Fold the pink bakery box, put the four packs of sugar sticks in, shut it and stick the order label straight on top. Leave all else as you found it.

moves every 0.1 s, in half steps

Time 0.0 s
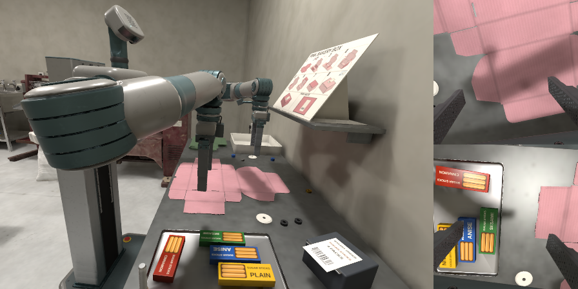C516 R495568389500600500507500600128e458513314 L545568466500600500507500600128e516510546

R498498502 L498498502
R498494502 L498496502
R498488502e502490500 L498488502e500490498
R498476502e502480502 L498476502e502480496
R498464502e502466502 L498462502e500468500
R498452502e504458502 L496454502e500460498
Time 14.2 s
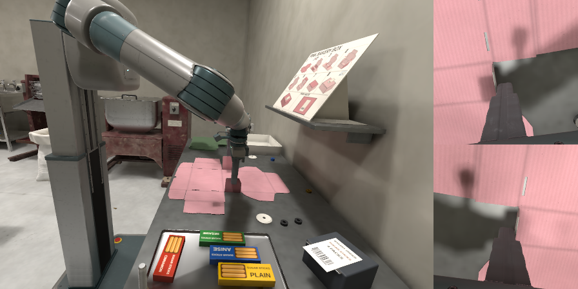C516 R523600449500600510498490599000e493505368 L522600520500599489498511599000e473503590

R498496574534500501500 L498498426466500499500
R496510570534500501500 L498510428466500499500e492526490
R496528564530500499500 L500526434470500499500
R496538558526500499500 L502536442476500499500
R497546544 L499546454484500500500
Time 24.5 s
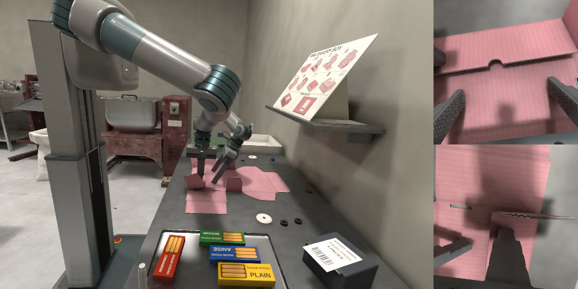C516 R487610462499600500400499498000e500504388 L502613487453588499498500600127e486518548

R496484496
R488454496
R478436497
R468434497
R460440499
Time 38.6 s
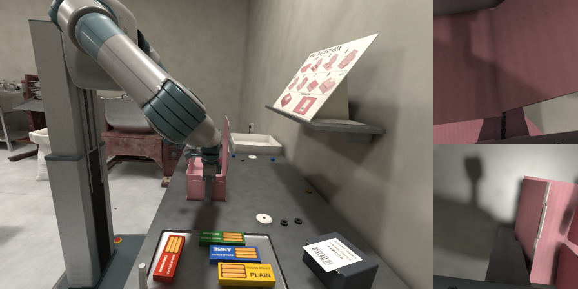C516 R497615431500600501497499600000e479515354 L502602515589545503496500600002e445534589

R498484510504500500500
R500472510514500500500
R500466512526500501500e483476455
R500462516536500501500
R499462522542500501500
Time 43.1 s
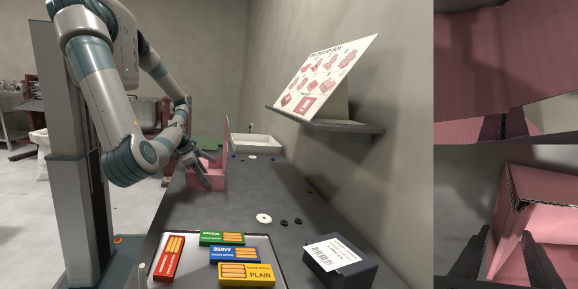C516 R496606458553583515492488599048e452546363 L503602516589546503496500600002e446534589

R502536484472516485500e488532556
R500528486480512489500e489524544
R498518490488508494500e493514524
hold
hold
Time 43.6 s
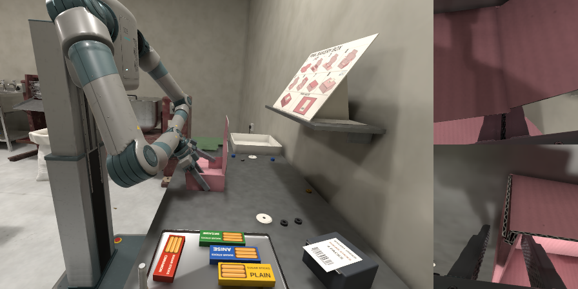C516 R496611456559581502499499600048e449551371 L503602516589546503496500600002e446534589

hold
R496502492498502500460
R492502486496504502460
R492500488498504502462
hold
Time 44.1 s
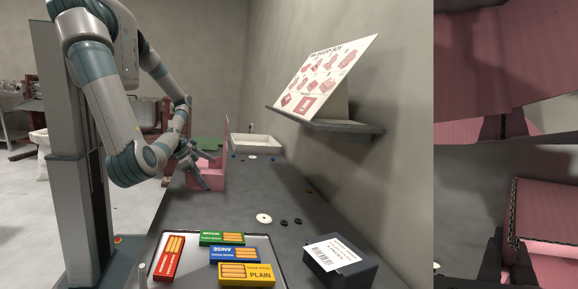C516 R496611454559581499501501600009e449551371 L503602515589546503497501600002e445534589

hold
R498498500500498500500
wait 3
L498510502502500502520
hold
R498498498
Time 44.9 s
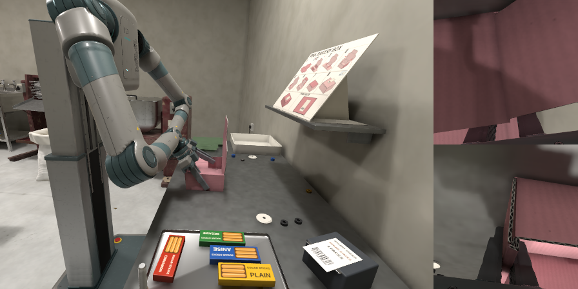C516 R496611454559581499500501600009e449551371 L502603516588547503497500600022e445534589

hold
L482488499
L452474499
L440458486496502512500
L451444467489504530500e515472518
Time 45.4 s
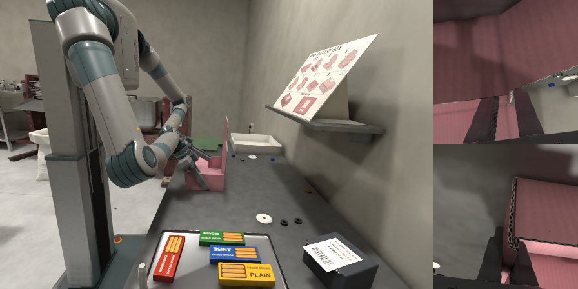C516 R496611454559581499500501600009e449551370 L495598514586551502497501600022e443534591

L478440443483508548500e550450515
L498446424478510559500e574438504
L511458404474514563500e588434489
L515470382470516563500e595440471
L518482362468518559500e593450455
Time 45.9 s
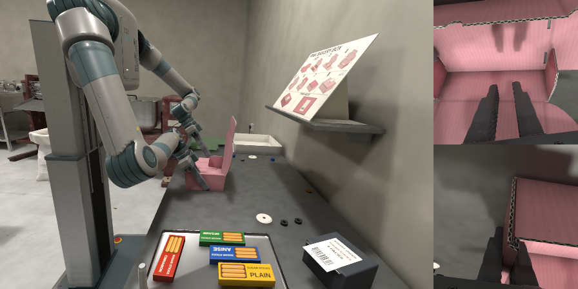C516 R496611454559581500500501600009e449551370 L496589494554582482502520598022e458522591

L518490350466518557500e588458443
L519494346464518555500e582462432
L520494351464518553500e576468428
L520492367469516545500e564474430
L517492390475512537500
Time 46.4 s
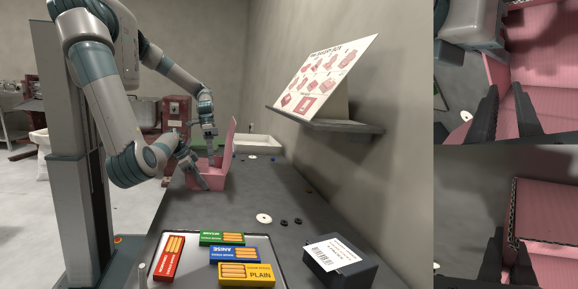C516 R496611454559581499500501600009e449551370 L500588462515588456502544590022e476514576

L512492424481508525500
L505496462
hold
hold
hold
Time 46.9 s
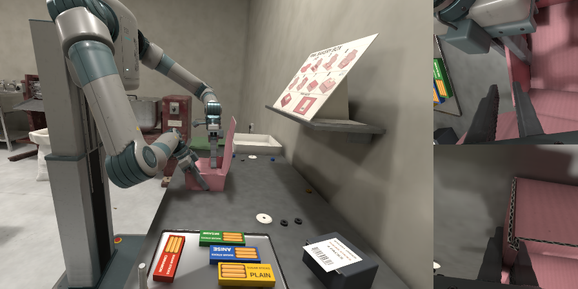C516 R496611454559581499500501600009e449551370 L501587455507587450500550587022e480513570

hold
hold
R498498500
L498500500
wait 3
L498518498500500500478
L498536498
L496544498
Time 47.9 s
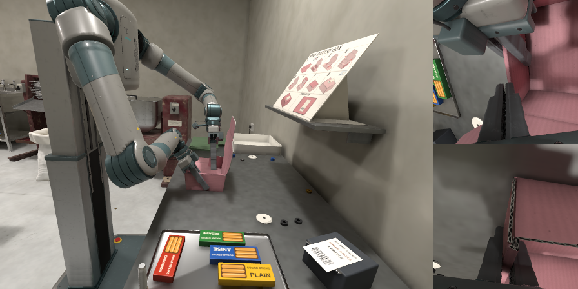C516 R496611454559581499500501600009e449551370 L501591455507586450500550587000e479515570

L498538498
L498534496
R498494502 L498538498
L498540498
Le498512488
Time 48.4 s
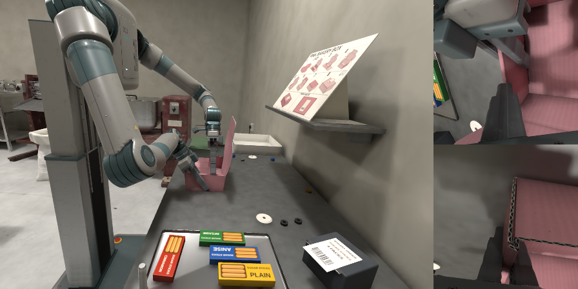C516 R496612454559581500500500600009e448551370 L501594454506585448501552586000e478517569

hold
hold
hold
R498494502498500500509
hold
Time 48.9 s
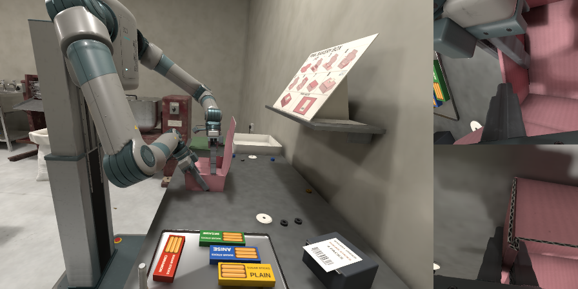C516 R496612454559581500500500600010e448551370 L501594454506585448500552585000e478516569

hold
hold
hold
hold
hold
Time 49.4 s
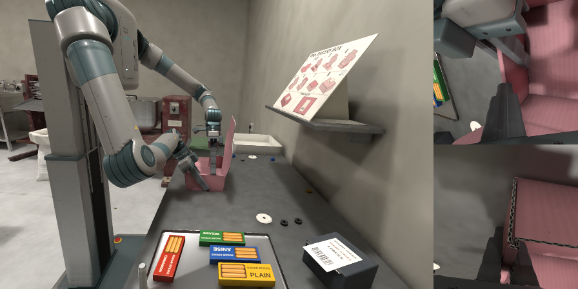C516 R496612454559581500500500600010e448551370 L501594454506585448500552585000e478516569

R498494502500502500510 L498540498
R498494502500502500503 L498544498
hold
R500498502
hold
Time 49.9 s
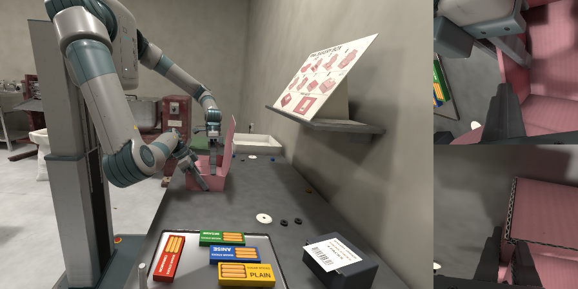C516 R495611454559581500500500600014e448551370 L501595454506585447500553585000e478517569

hold
hold
hold
R500498502498500500486 L496504506
L493470520510498498500
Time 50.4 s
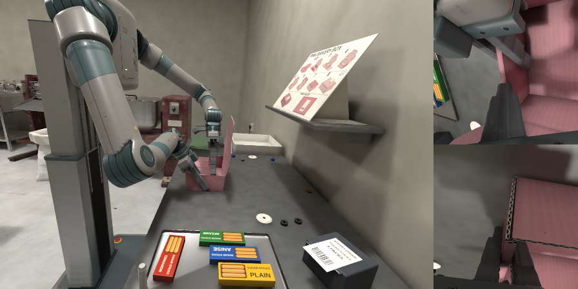C516 R495611454559581500500500600012e448551370 L501595454506585448500552585000e478517569

L484458554516500500500
L477458597522502503500e504444554
L464480629528504505500e496440566
L460490639530504505500e490442568
L452498637530502507500
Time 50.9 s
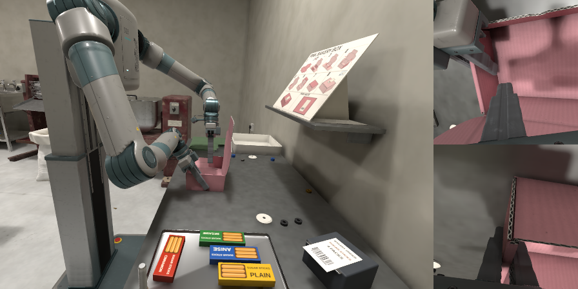C516 R495611454559581499500500600009e449551370 L496589475504593463500537593000e477507581

L444500630530502507500
L426504620530502505500
L413504611528502503500
L401506601526500503500e465490545
L395508595526500503500e465496541
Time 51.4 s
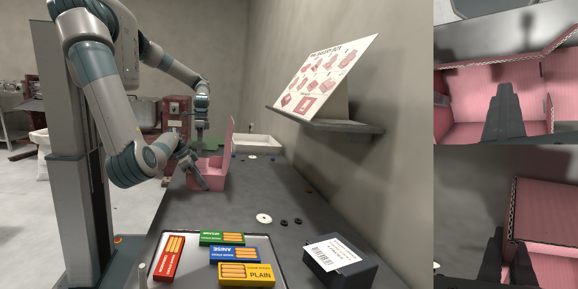C516 R496611454559581500500500600009e449551370 L480589503501599484500516599000e470501595

L391508591526500501500e463504535
L395516585524500501500e459514531
L420548562518500501500e463530517
L451586537e470544501
L478610515e478552485
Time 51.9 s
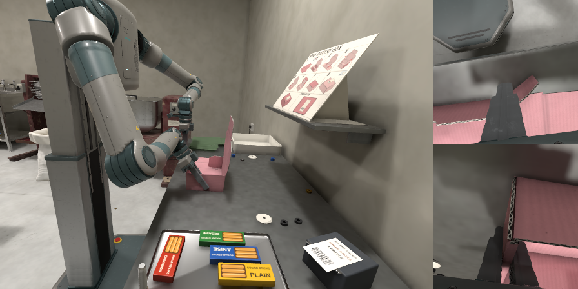C516 R495611454559581499500500600009e448551370 L460598519500600499500501600000e461506600

L494608508
L505574518
L517534535
L531506543
L541498541
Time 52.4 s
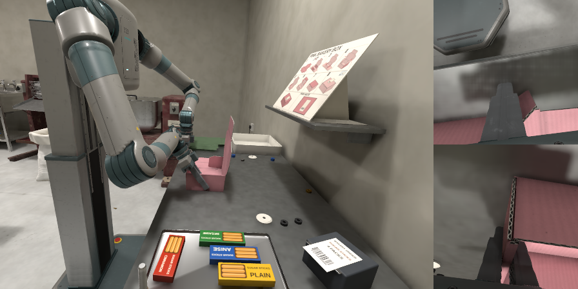C516 R495611454559581500500500600009e449551370 L462613525500600500500500600000e456510602

L551498532
L555498524
L556498512502500500500e522480495
L552498502e528484487
L552498492
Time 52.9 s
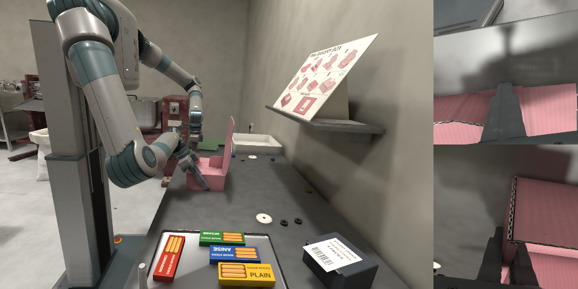C516 R496611454559581499501500600009e448551371 L473613530500600500500500600000e459505602

L551498481
L549498467
L543498457
L536498449
L526498443
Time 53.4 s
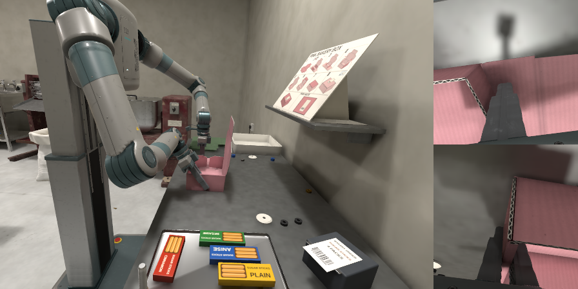C516 R496611454559581499501500600009e448552371 L484613524500600500500500600000e466506595

L514498442e533512455
L506498444e529512457
L496498448e525512461
L484498447
L471498449
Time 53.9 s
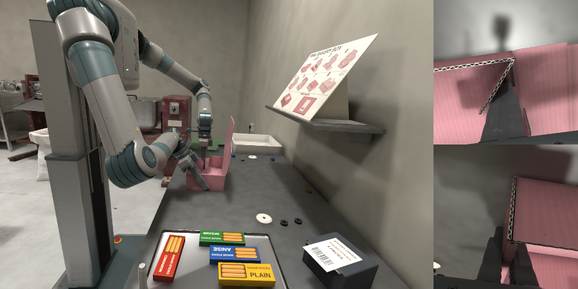C516 R495611454559581500500500600009e448551370 L486613511500600500500500600000e473509586

L463498451
L461500463
L463500473
L476498487
L492498498
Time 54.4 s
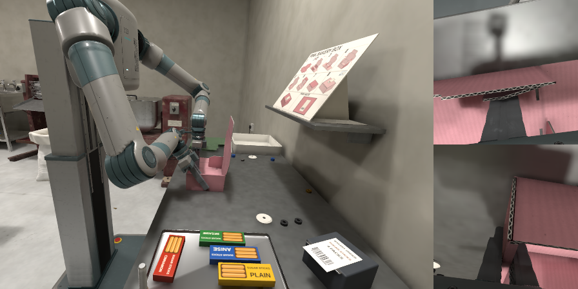C516 R495611454559581500500500600009e448551370 L479613503500600500500500600000e473514581

L518498515
L539500533
L546498555e495468534
L538498571e487466546
L521496585e474464559
